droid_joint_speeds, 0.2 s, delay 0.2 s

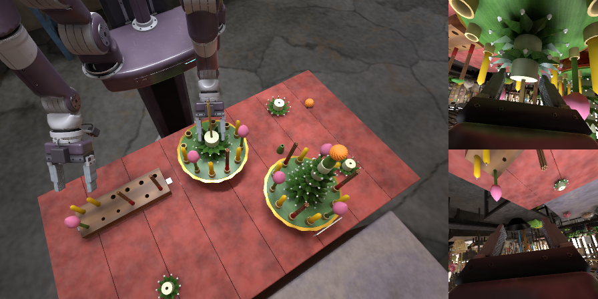R joints 32 16 25 136 0 -44 0, 390 -392 1069, 63 -38 -68, 52 85 0, 76. L joints -28 27 51 118 0 -64 -1, 378 21 957, 65 -34 -68, 47 88 1, 70. Torso joints 817. Base. Camera 766 -148 1662, -40 23 -89, 50 86 0

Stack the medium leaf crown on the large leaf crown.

[0.00, 0.01, 0.00, -0.01, 0.00, 0.00, 0.00, 0.20, 0.42, -0.43, -0.52, 0.40, -0.75, 1.02, -0.09, 0.25, -0.001, 0.000, 0.000, 0.00]
